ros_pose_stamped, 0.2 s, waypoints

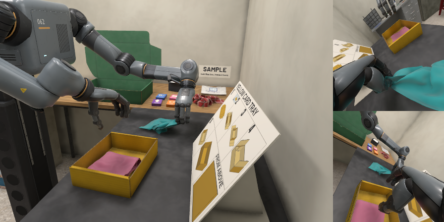R 400 -184 164, 12 20 -97, 49 84 24, 62, tips 17 8 124, 27 86 125, 6 86 125, -16 87 121. L 606 54 74, 0 0 -100, 6 100 0, 0, tips 16 -43 121, 24 -57 124, 6 -56 123, -13 -52 121. Base. Camera 680 -813 444, -14 92 -35, 99 16 1
right_pose: {position: {x: 0.4003, y: -0.1837, z: 0.1645}, orientation: {x: 0.261, y: 0.958, z: 0.115, w: 0.031}}
right_gripper: {position: 0.0619}
right_thumb: {thumb_x: 0.0171, thumb_y: 0.0076, thumb_z: 0.1235}
right_index: {index_x: 0.0271, index_y: 0.0856, index_z: 0.1246}
right_middle: {middle_x: 0.0056, middle_y: 0.0865, middle_z: 0.1245}
right_ring: {ring_x: -0.0162, ring_y: 0.0868, ring_z: 0.1208}
left_pose: {position: {x: 0.6057, y: 0.0540, z: 0.0744}, orientation: {x: 0.032, y: 0.999, z: -0.001, w: 0.002}}
left_gripper: {position: 0.0000}
left_thumb: {thumb_x: 0.0161, thumb_y: -0.0429, thumb_z: 0.1213}
left_index: {index_x: 0.0244, index_y: -0.0571, index_z: 0.1241}
left_middle: {middle_x: 0.0056, middle_y: -0.0559, middle_z: 0.1231}
left_ring: {ring_x: -0.0131, ring_y: -0.0524, ring_z: 0.1210}
base: {forward: 0.0000, left: 0.0000, turn_left: 0.000}

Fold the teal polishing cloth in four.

right_pose: {position: {x: 0.4005, y: -0.1834, z: 0.1645}, orientation: {x: 0.261, y: 0.958, z: 0.115, w: 0.031}}
right_thumb: {thumb_x: 0.0172, thumb_y: 0.0082, thumb_z: 0.1235}
right_index: {index_x: 0.0272, index_y: 0.0851, index_z: 0.1247}
right_middle: {middle_x: 0.0056, middle_y: 0.0861, middle_z: 0.1245}
right_ring: {ring_x: -0.0166, ring_y: 0.0866, ring_z: 0.1208}
left_pose: {position: {x: 0.6164, y: 0.0606, z: 0.0754}, orientation: {x: 0.024, y: 1.000, z: -0.005, w: 0.004}}
left_thumb: {thumb_x: 0.0192, thumb_y: -0.0553, thumb_z: 0.1161}
left_index: {index_x: 0.0235, index_y: -0.0477, index_z: 0.1208}
left_middle: {middle_x: 0.0056, middle_y: -0.0534, middle_z: 0.1219}
left_ring: {ring_x: -0.0131, ring_y: -0.0523, ring_z: 0.1210}
